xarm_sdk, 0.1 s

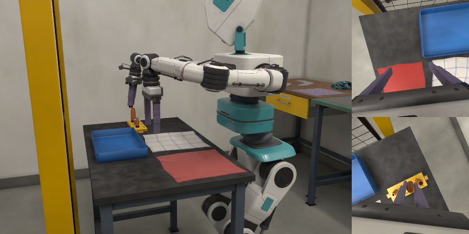R 470 -533 941, 15 -11 -98, -58 -82 0, 24. L 499 73 961, 0 0 -100, 0 -100 0, 128. Base. Camera 812 1323 1313, -31 -92 -24, -95 32 -1
right.set_servo_cartesian([470.4, -532.8, 940.6, 179.7, -10.9, -35.2])
right.set_gripper_position(158)
left.set_servo_cartesian([499.5, 73.3, 961.1, 180.0, 0.1, 0.0])
left.set_gripper_position(850)
base.move(0.0, 0.0, 0.0)

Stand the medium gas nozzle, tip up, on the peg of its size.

right.set_servo_cartesian([452.4, -512.6, 906.5, 179.9, -10.0, -35.2])
right.set_gripper_position(0)
left.set_servo_cartesian([499.7, 73.3, 961.0, 180.0, 0.0, 0.0])
